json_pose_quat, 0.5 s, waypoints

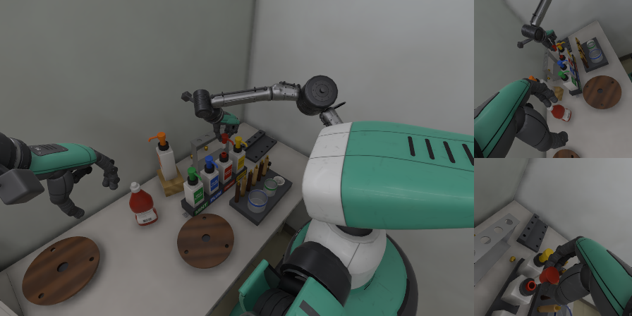R 546 -131 285, 1 -6 -100, 1 -100 6, 23, tips 15 26 124, 24 63 126, 6 65 125, -10 43 56, -22 42 51. L 430 329 463, 0 0 -100, -35 94 0, 53, tips 16 -13 125, 24 -81 126, 7 -81 126, -10 -40 66, -21 -39 60. Base. Camera 97 348 800, 45 -57 -69, -74 -67 7
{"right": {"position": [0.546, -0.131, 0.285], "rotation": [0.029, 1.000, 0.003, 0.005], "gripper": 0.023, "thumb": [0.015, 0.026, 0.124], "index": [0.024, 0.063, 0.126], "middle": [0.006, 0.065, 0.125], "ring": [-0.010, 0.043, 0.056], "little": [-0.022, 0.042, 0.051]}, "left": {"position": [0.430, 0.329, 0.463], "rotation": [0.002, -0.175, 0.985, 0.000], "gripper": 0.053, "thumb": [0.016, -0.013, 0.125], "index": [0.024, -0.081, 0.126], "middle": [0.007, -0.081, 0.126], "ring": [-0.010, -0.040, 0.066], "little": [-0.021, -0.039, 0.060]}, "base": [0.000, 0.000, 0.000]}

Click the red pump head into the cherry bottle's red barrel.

{"right": {"position": [0.545, -0.129, 0.274], "rotation": [0.025, 1.000, 0.002, 0.003], "gripper": 0.008, "thumb": [0.016, 0.034, 0.122], "index": [0.023, 0.058, 0.124], "middle": [0.006, 0.061, 0.124], "ring": [-0.010, 0.043, 0.055]}, "left": {"position": [0.430, 0.328, 0.463], "gripper": 0.054, "thumb": [0.015, -0.013, 0.125], "index": [0.024, -0.082, 0.126], "middle": [0.007, -0.081, 0.125], "ring": [-0.010, -0.040, 0.065], "little": [-0.021, -0.039, 0.059]}}
